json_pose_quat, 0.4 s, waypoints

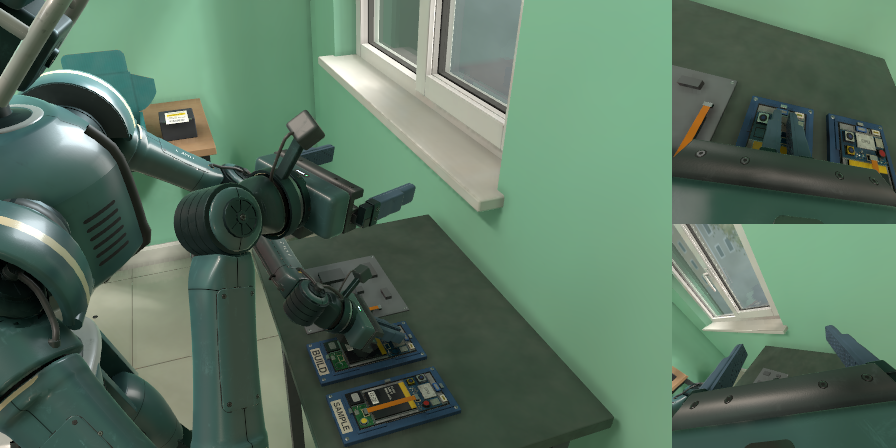R 436 -111 470, 78 60 -16, 59 -80 -12, 110. L 543 75 30, 80 10 -59, 12 -99 0, 9. Base. Camera 299 -669 757, 15 84 -53, 98 -20 -3
{"right": {"position": [0.436, -0.111, 0.470], "rotation": [0.245, -0.735, -0.203, -0.599], "gripper": 0.110}, "left": {"position": [0.543, 0.075, 0.030], "rotation": [0.026, -0.890, -0.057, -0.451], "gripper": 0.009}, "base": [0.000, 0.000, 0.000]}

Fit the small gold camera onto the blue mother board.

{"left": {"position": [0.534, 0.090, 0.050], "rotation": [0.025, -0.891, -0.055, -0.451], "gripper": 0.010}}
